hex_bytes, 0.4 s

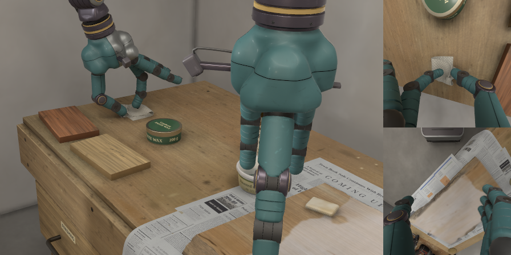R 116 365 615, 0 100 0, 17 0 99, 202, tips 0 -119 232, 37 116 235, 0 116 235, -37 116 235. L -171 561 1442, 27 95 18, -79 33 -51, 21, tips 0 26 232, 37 -159 211, 0 -23 234, -37 -164 207. Camera 598, 1 40 92, 100 -3 0

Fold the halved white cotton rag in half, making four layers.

80080080080080080000080080080080080080080080080080080080088B8807D2800800800E2580081580D800800800800800800800800800
